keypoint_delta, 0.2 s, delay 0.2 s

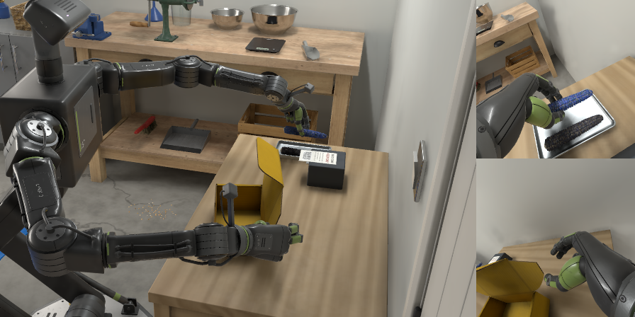R 109 711 1019, 22 42 88, 97 1 -25, 40, tips 15 19 124, 24 74 125, 6 74 125, -9 40 66, -22 39 59. L 244 790 1717, 33 94 -10, -31 0 -95, 19, tips 15 -30 124, 24 -64 126, 6 -64 125, -10 -40 58, -21 -40 53. Base. Camera 871, 1 47 88, 100 -3 0

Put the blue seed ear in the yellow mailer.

R500500500t500500500i500499500m500499500r500500501l500500500 L477476492505499510501497480t503479493i499511496m499510496r499498498l500499499 B500500500
